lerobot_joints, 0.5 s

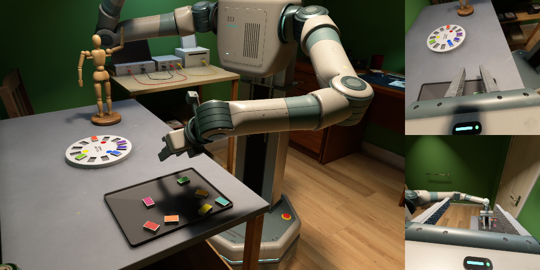R joints 69 49 -11 137 -72 67 25, 410 -117 530, 28 93 -22, 95 -31 -10, 128. L joints 67 38 -72 78 -61 73 -75, 643 115 76, -19 -73 -66, -97 25 0, 41. Torso joints 694. Base. Camera 1177 674 495, -70 -58 -42, -64 77 1
{"right_j1.pos": 69.2, "right_j2.pos": 48.9, "right_j3.pos": -10.9, "right_j4.pos": 137.1, "right_j5.pos": -72.1, "right_j6.pos": 66.8, "right_j7.pos": 24.6, "right_grip.pos": 100, "left_j1.pos": 67.0, "left_j2.pos": 38.5, "left_j3.pos": -71.7, "left_j4.pos": 78.3, "left_j5.pos": -61.3, "left_j6.pos": 73.0, "left_j7.pos": -75.5, "left_grip.pos": 32, "t1.pos": 694.0, "forward.pos": 0.0, "left.pos": 0.0, "turn_left.pos": 0.0}

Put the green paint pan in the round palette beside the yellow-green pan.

{"right_j1.pos": 69.3, "right_j2.pos": 48.8, "right_j3.pos": -11.0, "right_j4.pos": 137.1, "right_j5.pos": -72.2, "right_j6.pos": 66.8, "right_j7.pos": 24.6, "right_grip.pos": 100, "left_j1.pos": 65.7, "left_j2.pos": 42.6, "left_j3.pos": -72.4, "left_j4.pos": 76.1, "left_j5.pos": -60.1, "left_j6.pos": 73.5, "left_j7.pos": -80.1, "left_grip.pos": 32, "t1.pos": 693.8, "forward.pos": 0.0, "left.pos": 0.0, "turn_left.pos": 0.0}
